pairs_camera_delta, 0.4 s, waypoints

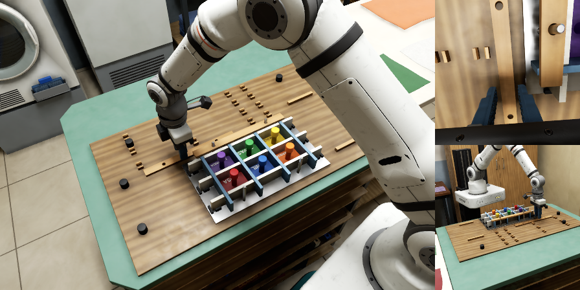R -101 15 876, 5 63 77, 47 67 -58, 29. Base. Camera 719, -5 -64 -77

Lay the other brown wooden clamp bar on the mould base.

position x=+1 y=+13 z=+15 rotation rx=+0.0 ry=-0.4 rz=-0.3 | base forward=+0 left=+0 turn_left=+0.0
